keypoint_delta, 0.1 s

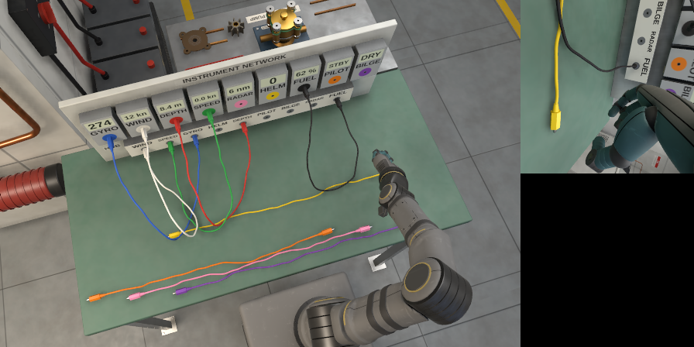R 355 1098 463, 62 68 39, -58 6 81, 21, tips 14 16 91, 13 63 92, 6 36 62. Base. Camera 1181, -1 93 37, 100 1 0

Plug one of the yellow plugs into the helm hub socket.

R505541511507501472516504477t500500500i500500500m500500499 B500500500
